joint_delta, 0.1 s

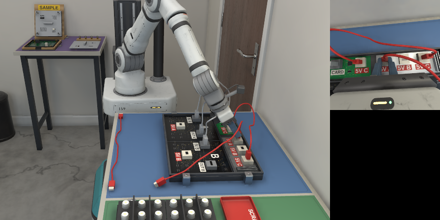R joints -25 37 98 49 40 -99, 573 360 882, 3 55 -84, 100 -6 0, 17. Torso joints 431. Base. Camera 1543 -25 1460, -89 12 -44, 12 99 2

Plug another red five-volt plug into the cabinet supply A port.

R500510500503493494483 B500500500
